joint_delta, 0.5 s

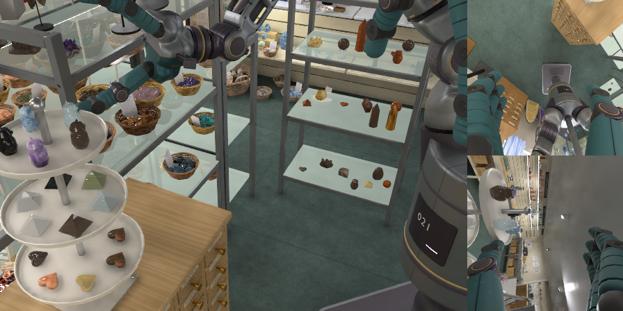R joints 27 28 21 111 -39 -53 -3, 931 -230 545, 93 31 18, -17 -5 98, 202, tips 0 -119 232, 37 117 235, 0 117 235, -37 117 235. L joints -18 2 3 85 -19 99 108, 507 216 631, 0 0 -100, 0 -100 0, 202, tips 0 120 232, 37 -117 234, 0 -117 234, -37 -117 234. Torso joints 155. Camera 912 648 889, -25 -77 -58, -95 31 -1

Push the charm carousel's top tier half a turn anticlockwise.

R519571506359346535635500t500503500i500500500m500500500r500500500 L500499500501499501501500
